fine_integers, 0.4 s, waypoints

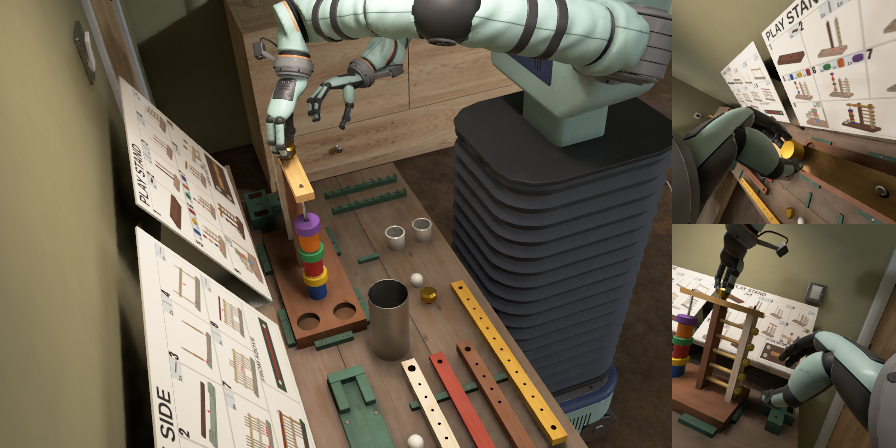R 418 -165 210, 46 54 -71, 86 -8 50, 46, tips 12 10 105, 18 69 105, 4 68 105. L 550 38 305, 0 0 -100, -55 -83 0, 25, tips 12 -21 104, 18 -59 105, 3 -58 105. Base. Camera 691 941 882, -18 -75 -64, -95 30 -9
41830,-16541,20964,-19436,-21116,-11919,4602,1243,985,10457,1785,6853,10520,352,6842,10485,54968,3817,30519,-30085,9027,38,2518,1241,-2050,10423,1809,-5861,10499,339,-5794,10489,0,0,0

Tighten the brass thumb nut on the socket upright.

41824,-16526,20970,-19443,-21137,-11907,4599,1250,929,10458,1760,6805,10522,354,6842,10481,54934,3891,30514,-26378,17089,158,854,1349,-3428,10033,1713,-5127,10312,334,-5389,10306,12,-5,-3
